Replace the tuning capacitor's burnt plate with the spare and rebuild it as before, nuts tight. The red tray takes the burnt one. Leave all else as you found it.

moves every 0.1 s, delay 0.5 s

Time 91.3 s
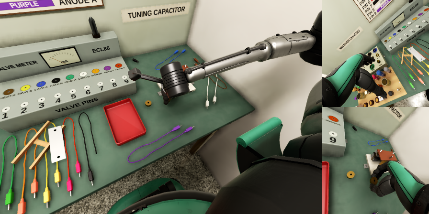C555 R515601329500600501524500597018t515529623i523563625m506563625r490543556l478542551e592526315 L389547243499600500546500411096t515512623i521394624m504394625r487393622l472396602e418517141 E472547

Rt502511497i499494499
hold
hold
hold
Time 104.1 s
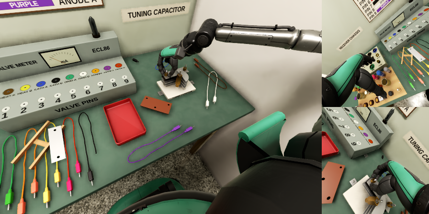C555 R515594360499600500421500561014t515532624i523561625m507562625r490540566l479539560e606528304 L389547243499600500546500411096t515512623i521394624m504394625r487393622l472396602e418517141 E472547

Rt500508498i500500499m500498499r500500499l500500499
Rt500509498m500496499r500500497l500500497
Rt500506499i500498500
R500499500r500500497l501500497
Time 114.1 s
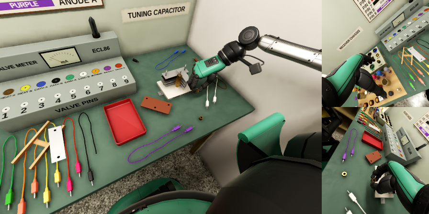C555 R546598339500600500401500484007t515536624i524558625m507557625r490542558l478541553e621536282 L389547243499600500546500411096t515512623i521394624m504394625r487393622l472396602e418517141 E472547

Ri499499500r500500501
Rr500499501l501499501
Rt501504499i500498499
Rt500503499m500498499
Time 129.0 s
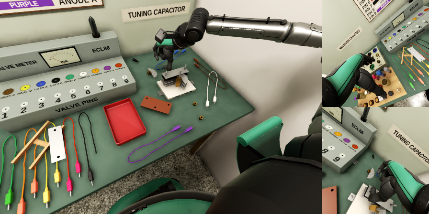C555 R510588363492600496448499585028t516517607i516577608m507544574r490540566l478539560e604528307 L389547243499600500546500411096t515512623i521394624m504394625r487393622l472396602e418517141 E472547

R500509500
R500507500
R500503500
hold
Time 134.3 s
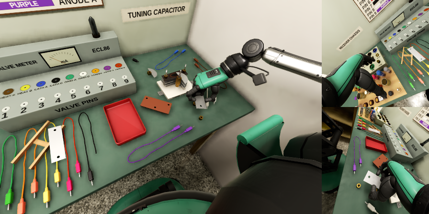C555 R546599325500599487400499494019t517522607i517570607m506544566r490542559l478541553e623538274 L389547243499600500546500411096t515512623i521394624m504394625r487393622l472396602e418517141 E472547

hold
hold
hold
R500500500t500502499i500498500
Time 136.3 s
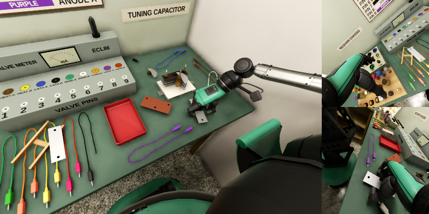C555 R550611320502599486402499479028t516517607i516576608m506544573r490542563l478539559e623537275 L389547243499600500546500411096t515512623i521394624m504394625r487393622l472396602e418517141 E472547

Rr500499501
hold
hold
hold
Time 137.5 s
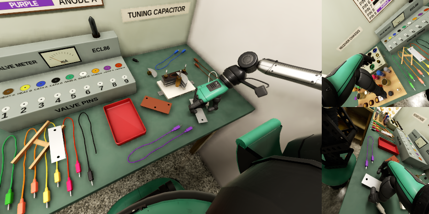C555 R550606320502599486402499479029t516517608i516577609m506544575r490540566l479539560e624537274 L389547243499600500546500411096t515512623i521394624m504394625r487393622l472396602e418517141 E472547

hold
Rt500503501i501496501m500497500
R498498502500501500500t500509501i500490501m500489500
R497496504501502500500t500514501i500486501m500488500
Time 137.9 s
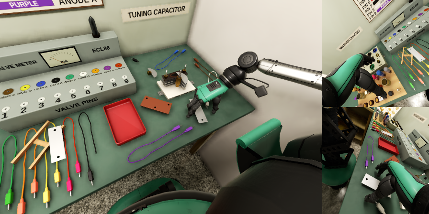C555 R550606320502599486402499479088t516492624i520604625m505587625r490540566l479539560e624537274 L389547243499600500546500411096t515512623i521394624m504394625r487393622l472396602e418517141 E472547

R494494507501504500500t500513500i500489500m500488500
R492491509501506500500t500511500i500490500m500488500
R488488513501508500500t500511500i500490500m500488500
R486485517502510500500t500514500i500489500m500488500
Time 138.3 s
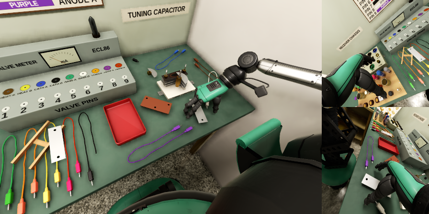C555 R550606320502599486402499479096t515489623i523604625m506605625r490540566l479539560e624537274 L389547243499600500546500411096t515512623i521394624m504394625r487393622l472396602e418517141 E472547

R483483519502512500500t500512500i500490500m500488500e497500508
R482482520502513500500t500510500i500488500m500488500e497500509
R482482520502513500500t500509500i500487500m500488500e496498511
R483483520502513500500t500509500i500488500m500493500e496497511
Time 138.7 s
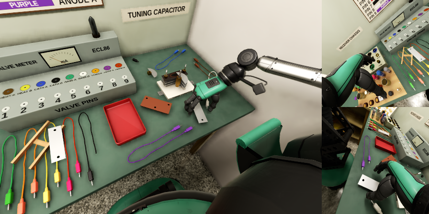C555 R548604323502599487401500484069t515504624i523589626m506589625r490540566l479539560e623537275 L389547243499600500546500411096t515512623i521394624m504394625r487393622l472396602e418517141 E472547

R482483521503513500500t500509500i500493500m500495500
R482484521503513500500t500504500m500497500
R482485520502513500500t500500499m500499500
R482485520502513500500t500504499i500497499m500497499r500500499l500500499
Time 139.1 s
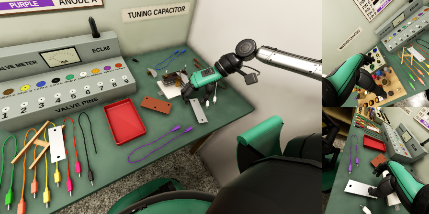C555 R541598330500599489400500500040t515519625i523575626m506573625r490540566l479539560e622537278 L389547243499600500546500411096t515512623i521394624m504394625r487393622l472396602e418517141 E472547

R482486520502513500500t500502500i500500499m500499500r500501500
R482486521502513500500t500503499i500498499m500498499
R482488521502513499500t500506498i500497499m500497499r500500498l500500498
R481489520502513499500t499500500i500501500m500500501r500499500l500500501
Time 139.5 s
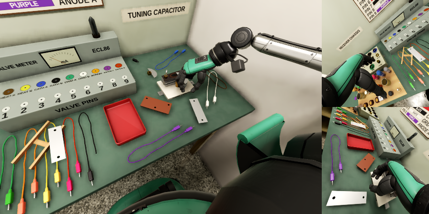C555 R534592338499600492402500518021t515528625i523564626m506565625r490540566l479539560e620535284 L389547243499600500546500411096t515512623i521394624m504394625r487393622l472396602e418517141 E472547

R482491520503513499500i500502501m500501501r500500501
R483494519503512499500
R485499517502511499500
R487503514501509499500
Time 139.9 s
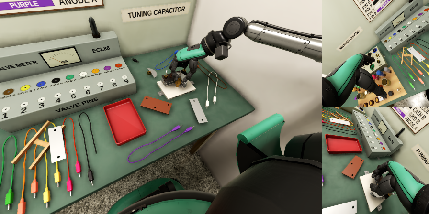C555 R527586347498600495406500535017t515531624i523562625m506563625r490541566l479539559e617532290 L389547243499600500546500411096t515512623i521394624m504394625r487393622l472396602e418517141 E472547

R491509511501507500500
R494515507501505500500
R497522503
R499526501
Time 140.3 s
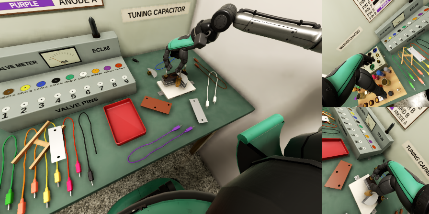C555 R519582355499600498414500551017t515531624i524563625m506563625r490540566l478539560e612530298 L389547243499600500546500411096t515512623i521394624m504394625r487393622l472396602e418517141 E472547

R500524500e498500503
R500519500
R500512500
R500508500
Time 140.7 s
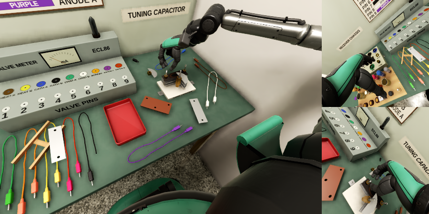C555 R515586360500600499420500560017t515531624i524563626m506563625r490541566l478539560e608529303 L389547243499600500546500411096t515512623i521394624m504394625r487393622l472396602e418517141 E472547

R500503500
hold
hold
R501500500t500502501i500496500m500497500
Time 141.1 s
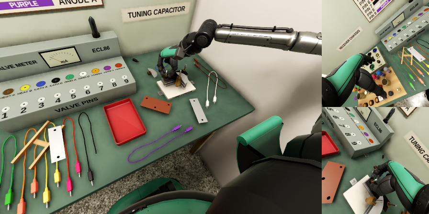C555 R515595360500600499421500561017t515531624i524563626m506563625r490541566l478539560e606529304 L389547243499600500546500411096t515512623i521394624m504394625r487393622l472396602e418517141 E472547

Rt500504501i500494500m500495500
Rt500505500i500494500m500495500
Rt500506500i500494500m500495500
Rt500506500m500495500
Rt500502499i500498499m500499499
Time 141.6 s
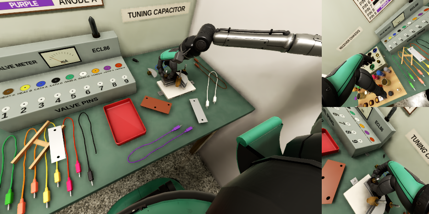C555 R515597360500600499420500561017t515531624i524563626m506563625r490541566l478539560e606529304 L389547243499600500546500411096t515512623i521394624m504394625r487393622l472396602e418517141 E472547

Rt501506497i499496498m500498498r500500499l501500499
Rt501508497i499495498m500497498r500500497l501500497
hold
Rr500500497l500500497
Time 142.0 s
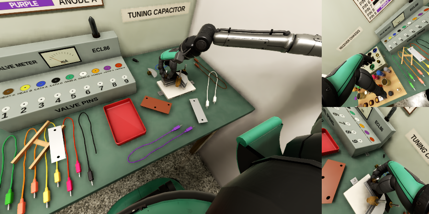C555 R515597360500600499421500561008t515534625i524558626m506558626r490541566l478539560e606529304 L389547243499600500546500411096t515512623i521394624m504394625r487393622l472396602e418517141 E472547

Rr500500497l500500497
hold
Rr500500497l500501498
hold
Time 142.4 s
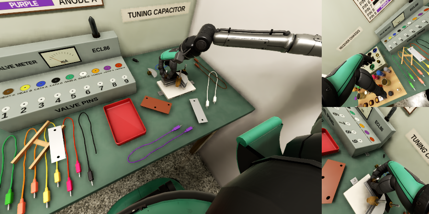C555 R515597360500600499421500561006t515535624i524557626m506557625r490541565l479539559e606529304 L389547243499600500546500411096t515512623i521394624m504394625r487393622l472396602e418517141 E472547

R500499500
R500495500r500501498l500501499
R500489500
R500480500
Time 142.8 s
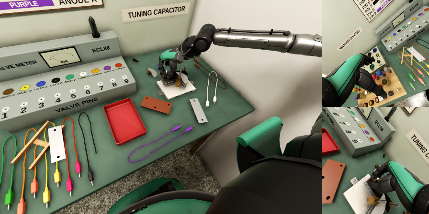C555 R515597360500600499420500561006t515535624i524556626m506557625r490540561l479540555e606529304 L389547243499600500546500411096t515512623i521394624m504394625r487393622l472396602e418517141 E472547

R500474500
R500471499
R500473499
R503478494500498500500
R507485487500496500500
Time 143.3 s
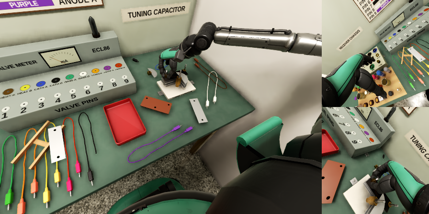C555 R515595360500600499421500561006t515535624i524556626m506557625r490541559l478541553e606529304 L389547243499600500546500411096t515512623i521394624m504394625r487393622l472396602e418517141 E472547

R513494475500493500500
R518503465500490500500
R521513459499488500500
R522520459499487500500
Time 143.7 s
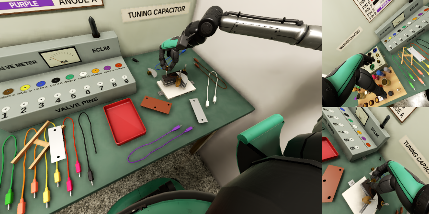C555 R515585360500600500420500561006t515535624i524556626m506557625r490541558l478541553e608528303 L389547243499600500546500411096t515512623i521394624m504394625r487393622l472396602e418517141 E472547

R521527460499487500500
R519531463500488500500e514514465
R516536467500490500500
R513538474500492500500
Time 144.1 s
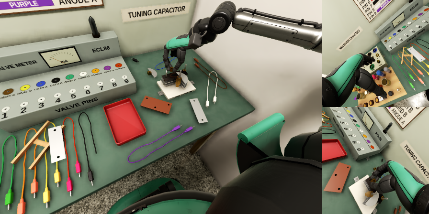C555 R520582351500600500415500553006t515535624i524556626m506557625r490541558l478541553e614530295 L389547243499600500546500411096t515512623i521394624m504394625r487393622l472396602e418517141 E472547

R510538482499495499500
R505532490499497500500
R502524496
R501517499
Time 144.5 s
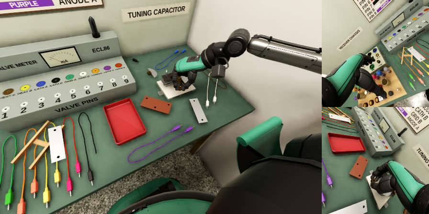C555 R528592335500600500407500538006t515535624i524556626m506557625r490541558l478541553e621536281 L389547243499600500546500411096t515512623i521394624m504394625r487393622l472396602e418517141 E472547

R500509500
hold
hold
hold
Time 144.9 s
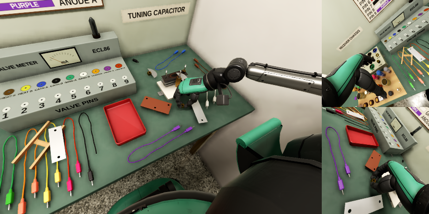C555 R532606327500600499405500530006t515536624i524556626m506557625r490541558l478541553e623537276 L389548243499600500546500411096t515512623i521394624m504394625r487393622l472396602e418517141 E472547

R500500500t501504499i499498499m500498499
R500501501t500499500i500499500m500499500
Ri500501500m500501500
R500499500t500499500i500502500m500502500
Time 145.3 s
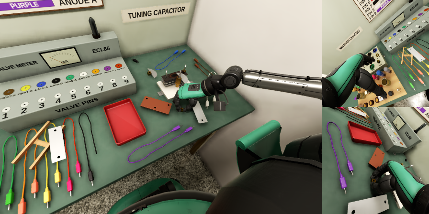C555 R532611327499600499404500530006t515536624i524556626m506557625r490541558l478541553e622537277 L389548243499600500546500411096t515512623i521394624m504394625r487393622l472396602e418517141 E472547

Rt500498500i500503500m500503500
Rt500497500i500503500m500504500
Rt500496500i500506500m500505500r500500502l500500502
R500500500t500498500i500504500m500503500
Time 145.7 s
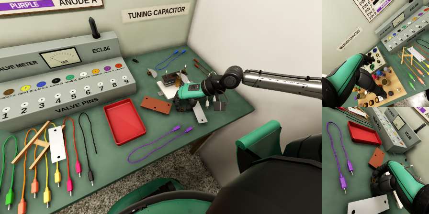C555 R532611327499600499405500530007t515535625i524556626m506557625r490541558l478541553e622537277 L389548243499600500546500411096t515512623i521394624m504394625r487393622l472396602e418517141 E472547

Rr500498504l501498503
Rr500498504l501498503
R500498500
R500491500r500500502l500500502
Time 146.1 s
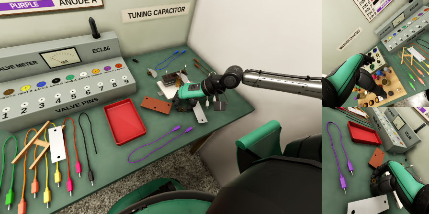C555 R532611327499600499405500530012t515532625i524559626m506560625r490541558l478541553e622537277 L389548243499600500546500411096t515512623i521394624m504394625r487393622l472396602e418517141 E472547

R501481501r500500502l500500502
R504469507500503500500
R509462514500506500500r500501501
R514462525500510500500r500501501
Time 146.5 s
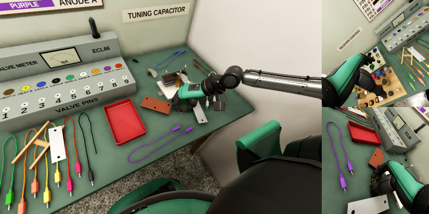C555 R532611327499600499405500530018t515530625i524563626m506563625r490540562l479539556e622537277 L389548243499600500546500411096t515512623i521394624m504394625r487393622l472396602e418517141 E472547

R516466535500513500500
R515471543500516500500
R512476547500518499500
R507482548500519499500
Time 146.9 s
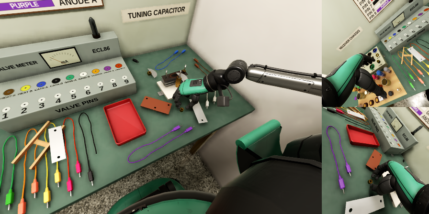C555 R533604328499600499405500531018t515530625i524563626m506563625r490539565l479539559e623537275 L389548243499600500546500411096t515512623i521394624m504394625r487393622l472396602e418517141 E472547

R501486549500518500500
R495491548501517500500
R491497545501516500500
R490505535501513500500
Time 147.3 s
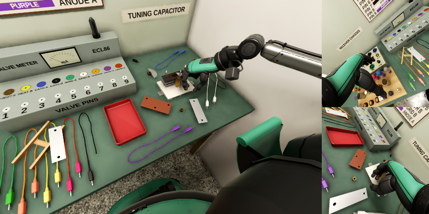C555 R538590341499600500412499547018t515530625i524563626m506563625r490540566l479539559e623537275 L389548243499600500546500411096t515512623i521394624m504394625r487393622l472396602e418517141 E472547

R491512524501509500500
R495520512501505499500
R498524504
R500523499
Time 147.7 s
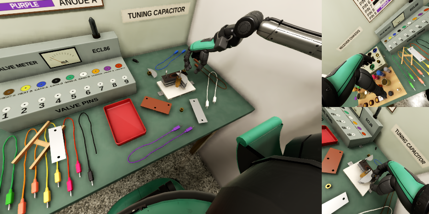C555 R539584360499600499426500567018t515530625i524563626m506563625r490540566l479539559e619533286 L389548243499600500546500411096t515512623i521394624m504394625r487393622l472396602e418517141 E472547

R501520499
R501514500
R500509500
hold
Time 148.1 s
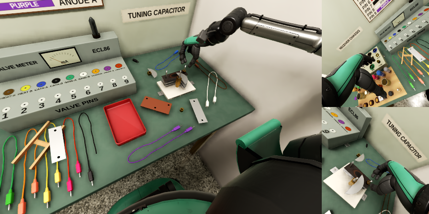C555 R536588371500600499436500577018t515530625i524563626m506563625r490540566l479539559e614531295 L389548243499600500546500411096t515512623i521394624m504394625r487393622l472396602e418517141 E472547

hold
hold
R500501500t500506500i499494500m500495500
hold
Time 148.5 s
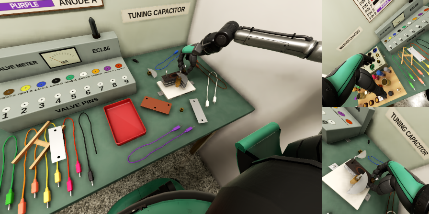C555 R536597371500600500436500577018t515530625i524563626m506563625r490540566l479539559e613532296 L389548243499600500546500411096t515512623i521394624m504394625r487393622l472396602e418517141 E472547

Rt500506500i500493500m500495500
Rt500501499i500493499m500494499
Rt501503499i500497499m500499499
Rt501508498i499497499m500498499r500500499l500500499
R500501499499500500500t501510498i499498499r500500497l500500497
